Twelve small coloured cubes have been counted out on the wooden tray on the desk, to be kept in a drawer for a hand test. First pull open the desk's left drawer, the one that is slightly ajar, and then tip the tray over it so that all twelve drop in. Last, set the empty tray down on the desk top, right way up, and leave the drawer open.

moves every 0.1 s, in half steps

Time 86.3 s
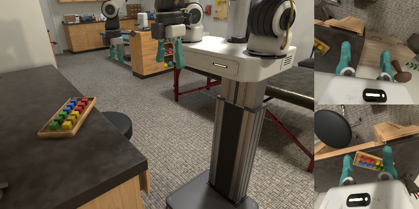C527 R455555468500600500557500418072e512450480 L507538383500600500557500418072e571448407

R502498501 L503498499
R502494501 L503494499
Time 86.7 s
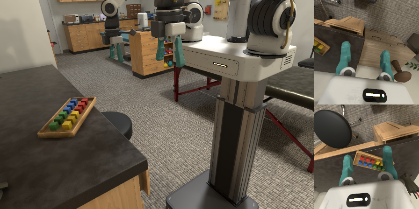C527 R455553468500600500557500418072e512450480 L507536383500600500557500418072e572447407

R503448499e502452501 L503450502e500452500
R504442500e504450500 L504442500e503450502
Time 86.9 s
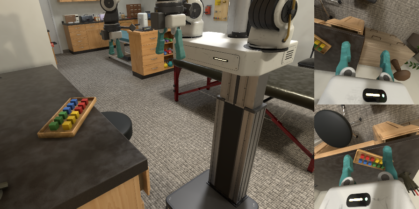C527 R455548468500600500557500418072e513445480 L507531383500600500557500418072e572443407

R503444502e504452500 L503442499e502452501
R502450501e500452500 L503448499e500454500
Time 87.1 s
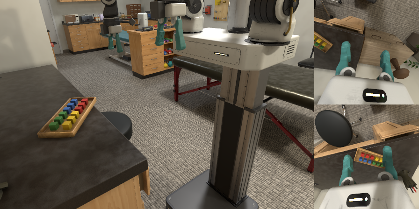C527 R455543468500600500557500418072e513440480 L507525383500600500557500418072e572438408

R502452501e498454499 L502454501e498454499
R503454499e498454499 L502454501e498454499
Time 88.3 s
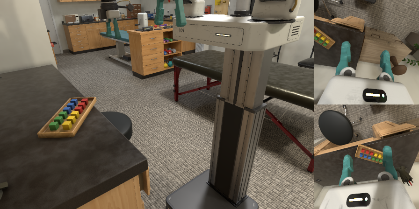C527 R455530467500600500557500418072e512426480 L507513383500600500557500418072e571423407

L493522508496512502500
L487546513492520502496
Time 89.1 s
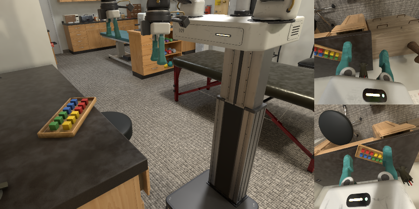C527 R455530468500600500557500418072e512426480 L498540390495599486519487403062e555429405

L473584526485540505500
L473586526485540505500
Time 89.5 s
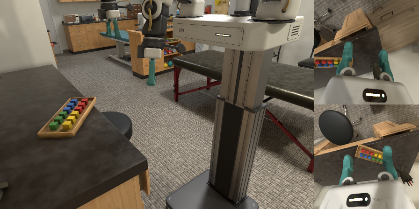C527 R455530468500600500557500418072e512426480 L493555394489597480497479402062e541438409

L475584527485540505500
L475584527484540504500
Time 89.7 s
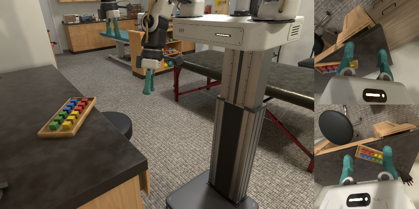C527 R455530468500600500557500418072e512426480 L490565397485596476481474405057e535444414

L473584526484540504500
L473584526485540505496
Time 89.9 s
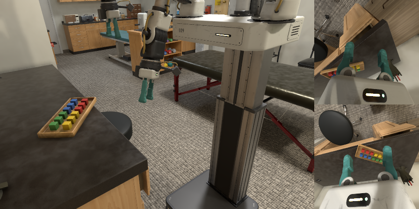C527 R455530468500600500557500418072e512426480 L487574399481595474469469410053e530451422

L474584524485540505500
L473586526485540505500
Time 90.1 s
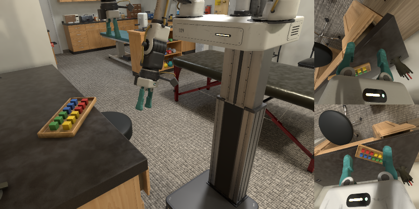C527 R455530468500600500557500418072e512426480 L485582402476593472458464416053e527460430

L473584526485540505500
L473584526485540505495
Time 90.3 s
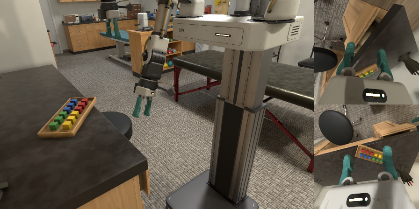C527 R455530468500600500557500418072e512426480 L482591404472592471448460424049e526471439

L473582526485540505500
L477572523487536506500
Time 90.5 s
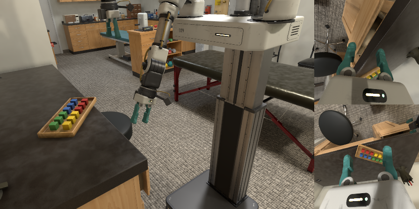C527 R455530468500600500557500418072e512426480 L479599407467590471439456434048e527482445

L487542513
Le506522510
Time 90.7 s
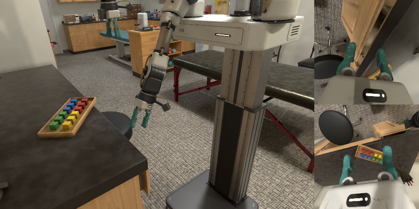C527 R455530468500600500557500418072e512426480 L478602408464589471436454438048e529490450

L496510502496506502500
L490530508495516501500
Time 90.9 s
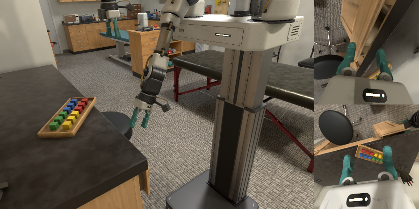C527 R455530468500600500557500418072e512426480 L477604408463588471435453440048e528490450

L488538512493518500500
L495524509496512502500e503524499
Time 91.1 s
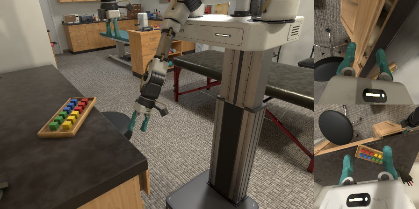C527 R455530468500600500557500418072e512426480 L476608409462588471431452446048e529495450

L500506504e497500494
Le491492488
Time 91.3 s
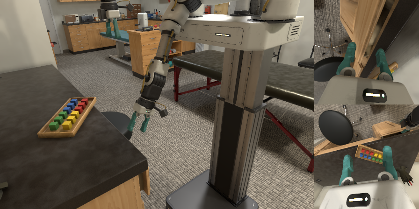C527 R455530468500600500557500418072e512425480 L476608410460587472431451446048e529496450

L502498497500500500500
L501502498500502500497e493498489
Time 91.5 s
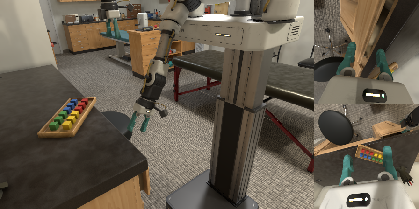C527 R455530468500600500557500418072e512426480 L476608409461587471431451446048e528495449

L497514505497506501500e499514495
L496520507497510501500
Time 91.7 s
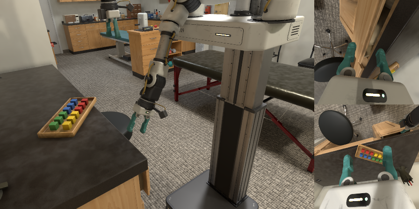C527 R455530468500600500557500418072e512425480 L475610410460587472430451449045e528496448

L497516505497508501500
hold
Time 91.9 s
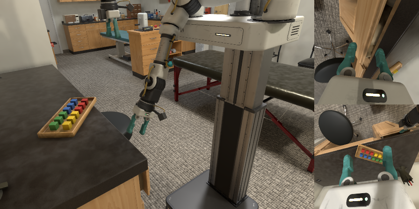C527 R455530468500600500557500418072e512425480 L474611410459587472428450451045e528498448

hold
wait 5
L505496499
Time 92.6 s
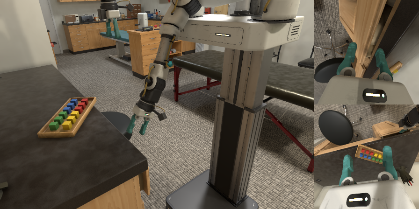C527 R455530468500600500557500418072e512425480 L474611410459587472429450451045e528499448

hold
hold
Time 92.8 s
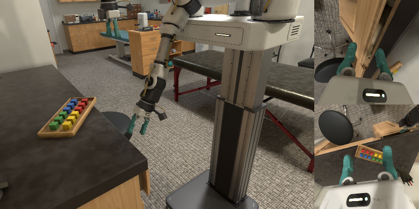C527 R455530468500600500557500418072e512425480 L475611410459587472429450451045e528498448

hold
hold
Le498496496
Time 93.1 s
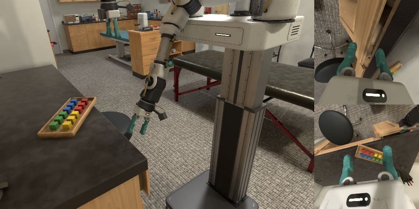C527 R455530468500600500557500418072e512425480 L475611410459587472429450451045e528498448

Le493492489
Le490488485
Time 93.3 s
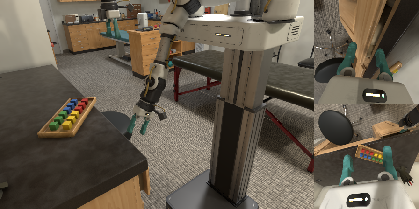C527 R455530468500600500557500418072e512426480 L475611410459587472429450451045e528498447

Le488490481
Le488492481
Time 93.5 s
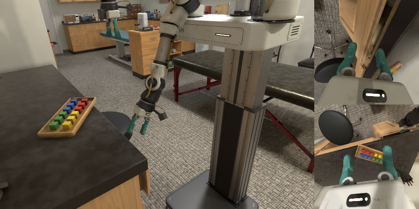C527 R455530468500600500557500418072e512426480 L475611410459587472429450451045e527497446

R502500497498504499500 L498506496
R498508492497512498500 L489526491
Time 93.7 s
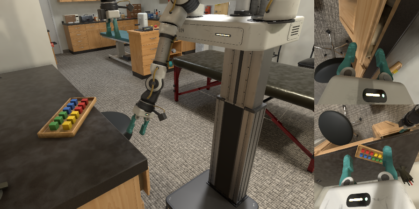C527 R455531467501600499555499417072e512426480 L474612410459587472429450451045e526496444

R496512491495516497500 L486536489e496542479
R497508494 L490524494e497522482
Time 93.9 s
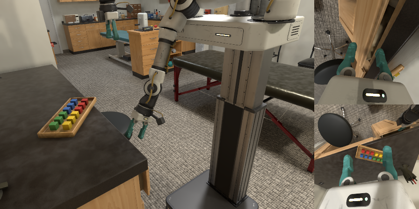C527 R454532466502600498551497414072e510426479 L472616409459587472429450451045e526501442

Le492502482
R503498499499502502500 Le489490479
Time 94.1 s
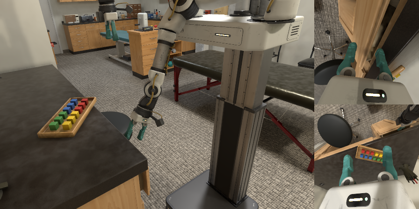C527 R454532466502600497550497414072e510427479 L472616409459587472429450451045e525501441

Le487486474
Le484488465
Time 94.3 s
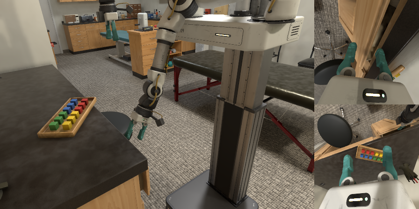C527 R454532466501600497550497413072e510427479 L472616409459587472429450451045e524500439

R500504496498506499495 L498508496e489502468
R494516487495520497500 L488526488498498499500e500534481
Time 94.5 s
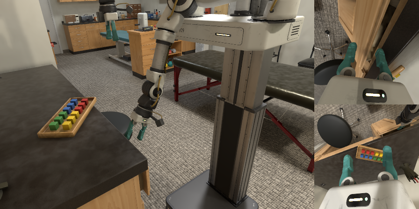C527 R454533466502600496547496412072e509427479 L472617409459587472429450451045e522500435

R490520485493524496500 L486534489e507548492
R494512490495516497500 L491522495500500500500e500528484
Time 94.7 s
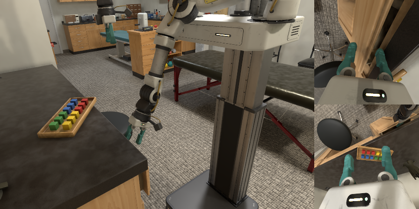C527 R452536464503600494539493408067e507428478 L470621407460587471429450450045e523505434

L498506499e490500466
R504496500499502502500 Le485488451
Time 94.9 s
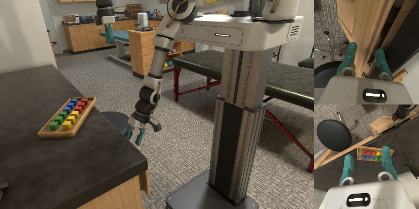C527 R452536464503600493538493408067e506428478 L470621408459587471429450450045e522505432

R505498499499502502497 L504500498e485492442
R498510492497514498500 L494512494e494514455
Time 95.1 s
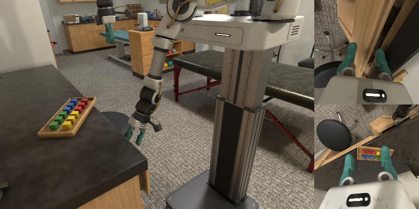C527 R452536464503600493537492408064e506428478 L470622407459587471429450450045e521504427

R491524483491528495497 L486528489
R484530479490538494500 L484536488
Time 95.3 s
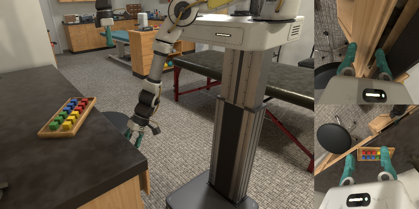C527 R451539462504599489527489404061e503430477 L468625406459587471429450450045e521507424

R483532478487540495497 L487532490
R483530478487540495500 L509518505501500498500
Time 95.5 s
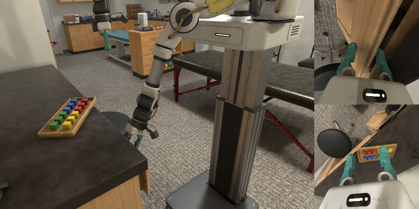C527 R448542460504599485514485402058e500432477 L467628405460587471429450450045e522512422

R484530479487538495497 L536504521504500498495
R485530477487538495500 L565496543507500492500
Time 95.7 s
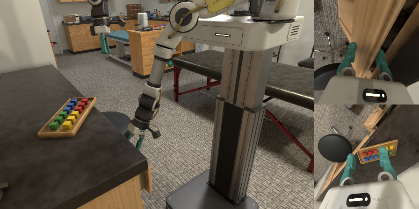C527 R447545458505598481501481402055e497434477 L470628408461588472428452450045e523511423

R486530480487540495496 L586496558510500487492
R486530480487540495500 L604496568513500482500
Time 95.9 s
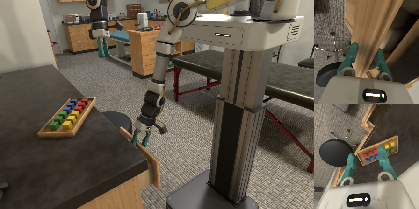C527 R445548456504597476487477404051e493436477 L478628413464590475426457448038e522507426

R484530479487540495497 L611496572515500479497
R483530478487540495500 L614498574516500477500
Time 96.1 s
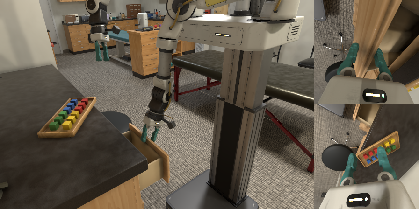C527 R443551454502596472474473407048e491439477 L488627420471593479424464447036e521503427

R483530478489540496497 L616498575517500475497
R484530476489540496500 L616496575517500475500e497478505
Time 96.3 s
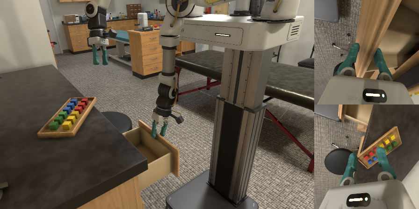C527 R441555452500595468461471413045e488441477 L498627427478596485421473445033e521500428

R485530477487540495497 L615496573517500475497e498484503
R484530479487540495500 L615496573517500475500e500490507
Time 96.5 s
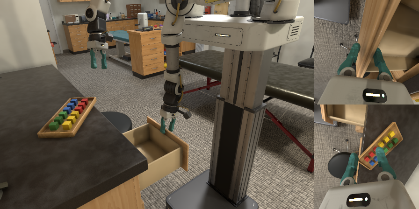C527 R439558450498593464449468420042e485444477 L508626434485598490419482444031e520498428

R484530479487540495497 L614496574516500477500e502496508
R482530480489540496500 L607496570515500479497e503498511
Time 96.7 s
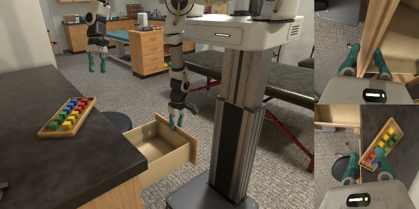C527 R437561448495592461438466429039e483447478 L519626441492600495418491443028e520497429

R483530478486540496497 L596496561514500480496e502502508
R484530479487540495500 L580496550511500481500e502502508
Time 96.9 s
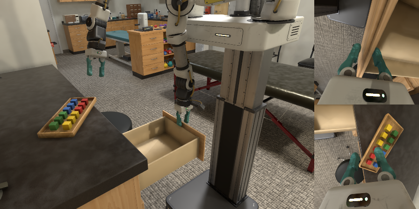C527 R435564446491590458429465439036e480450479 L527626447498600499418498443027e521498430

R482530480487540495497 L566496541509500485500e502508504
R482530480489540496500 L549496531506500490500e502506504
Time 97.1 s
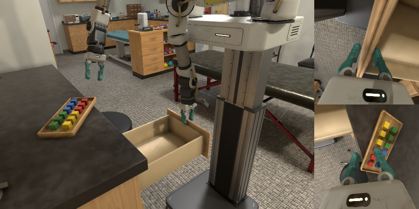C527 R434567444489589456423465447033e478453480 L531626450502600501418502443027e521498431

R482530480489540496496 L540496523507500492500e502506504
R483530478487540495500 L525498513e501502503
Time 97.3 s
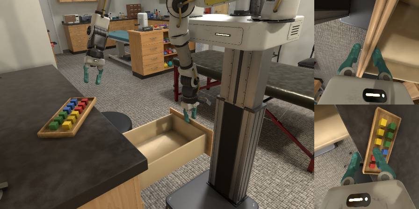C527 R431571442484588455414465462029e476456482 L536625453505600503418506443027e521499431

R482528480487540495497 L513498505e501500503
R482530480487542495500 Le501502503
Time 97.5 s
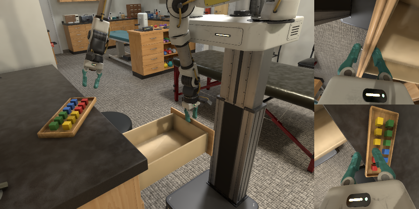C527 R430573440481586453410465473026e474460484 L536625453506600504418507443027e521499431

R484532479489540496497
R487534478489538496500e482602622
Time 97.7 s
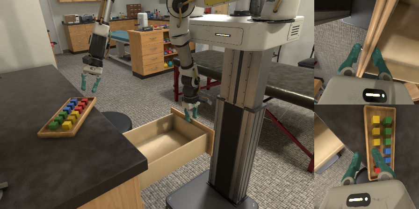C527 R428578438475585453406467489023e472465489 L536625453506600504418507443027e521499431

R483528481489538496500e494622636
R476516486488536497500e506614608
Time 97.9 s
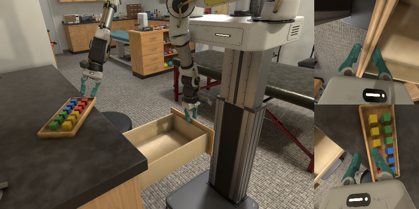C527 R426581436471584454405469503023e470477502 L536625454506600504418507443027e521499431

R479512488489530498497
R487512487491524499500
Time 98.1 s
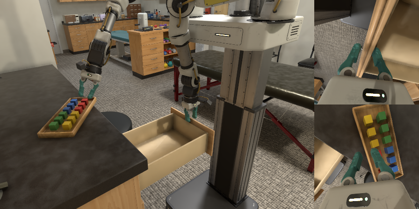C527 R424582435468583454405470512020e471485508 L536625454506600504418507443027e521499431

R491512488494520499500
R496508495496512500500
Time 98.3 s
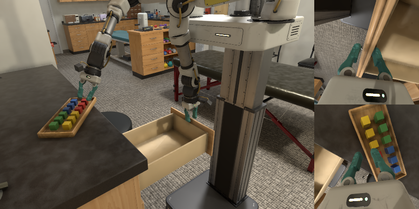C527 R423584434466582454406471519020e471490510 L536625453506600504418507443026e521499431

R499502497
R502498501
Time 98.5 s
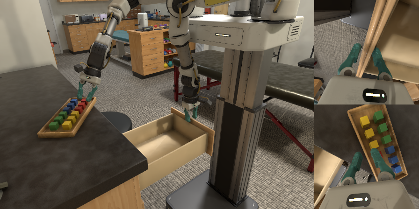C527 R423584434465582454406471520020e472492510 L536625453506600504418507443026e521499431

hold
hold
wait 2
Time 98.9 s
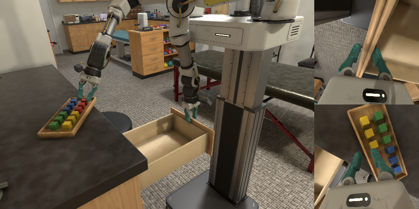C527 R423584434465582454406471520020e472492510 L536625453506600504418507443026e521499431

R505496499
hold
R505496499
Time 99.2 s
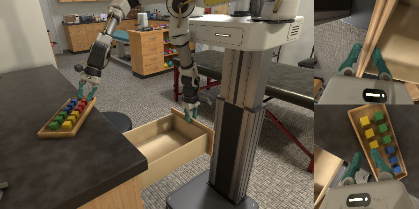C527 R423584434465582454406471520020e472492511 L536625453506600504418507443026e521499431

hold
hold
R500516500509500501500 L503500499500500500522
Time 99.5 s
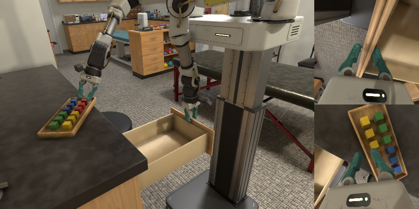C527 R423584434465582454406471520020e472492511 L536625453506600504418507443026e521499431

R499538502516500500500
R496554502523500500500
